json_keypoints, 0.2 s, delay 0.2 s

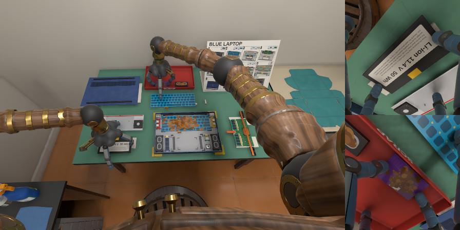R 845 -66 23, 1 0 -100, 16 99 0, 81, tips 0 -48 179, 122 0 175, 0 52 179, -123 0 175. L 462 228 31, 1 0 -100, 15 99 0, 143, tips 0 83 180, 116 0 177, 0 -80 179, -116 0 177. Base. Head -10 58. Camera 106 -10 816, 52 -9 -85, -17 -98 0
{"right": {"points": [844.0, -66.3, 143.4, 837.0, -115.8, 23.2, 853.4, -16.1, 23.6], "thumb": [0.0, -48.5, 178.7], "index": [121.6, 0.1, 174.9], "middle": [0.2, 52.2, 179.1], "ring": [-122.5, 0.2, 174.9]}, "left": {"points": [461.3, 228.0, 151.0, 473.9, 308.6, 31.2, 450.3, 147.6, 30.8], "thumb": [0.0, 82.7, 179.8], "index": [115.7, 0.0, 176.8], "middle": [0.0, -79.6, 179.1], "ring": [-116.1, 0.0, 176.7]}, "base": [0.0, 0.0, 0.000], "head": [-0.175, 1.013]}

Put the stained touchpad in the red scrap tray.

{"right": {"points": [843.5, -66.1, 142.6, 835.5, -126.0, 22.4, 855.3, -6.0, 22.8], "thumb": [0.0, -62.4, 179.0], "index": [140.9, 0.1, 161.3], "middle": [0.2, 58.8, 179.2], "ring": [-138.9, 0.2, 163.9]}, "left": {"points": [461.5, 227.7, 151.3, 473.0, 301.1, 31.7, 451.6, 155.5, 30.9], "thumb": [0.0, 50.8, 176.0], "index": [115.6, 0.0, 176.9], "middle": [0.0, -33.3, 170.6], "ring": [-115.8, 0.0, 176.8]}}
